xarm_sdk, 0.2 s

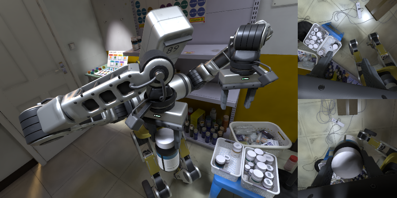R 341 -136 1142, 0 0 -100, -80 -60 0, 56. L 340 134 1141, 0 0 -100, -53 -85 0, 62. Base. Camera 579 -249 1448, -80 29 -53, 43 89 -15
right.set_servo_cartesian([341.2, -136.2, 1141.7, 179.9, 0.1, -53.2])
right.set_gripper_position(436)
left.set_servo_cartesian([339.6, 133.9, 1140.6, 179.9, -0.1, -31.9])
left.set_gripper_position(476)
base.move(0.0, 0.0, 0.0)

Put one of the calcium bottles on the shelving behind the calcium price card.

right.set_servo_cartesian([341.2, -136.1, 1142.7, 179.9, 0.1, -41.2])
right.set_gripper_position(362)
left.set_servo_cartesian([342.6, 151.9, 1106.6, 179.9, -0.1, -31.4])
